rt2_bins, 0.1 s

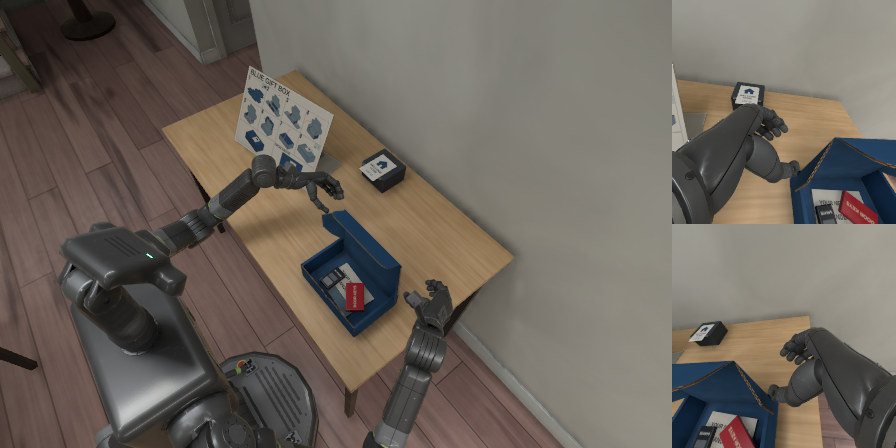R 570 -168 195, 15 73 -67, 98 -20 0, 50, tips 15 14 124, 21 80 126, 4 79 125, -13 79 122, -27 82 109. L 561 192 195, 18 -72 -67, -97 -25 0, 50, tips 15 -14 124, 21 -79 125, 4 -80 125, -12 -80 122, -28 -82 109. Base. Camera 170 -376 1091, 33 46 -83, 81 -59 -1

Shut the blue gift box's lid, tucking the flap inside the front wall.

0 128 129 128 128 128 130 123 128 128 128 128 128 128 128 128 128 128 128 128 128 128 128 127 127 128 128 128 127 123 128 128 128 128 128 128 128 128 128 128 128 128 128 128 128 128 128 128
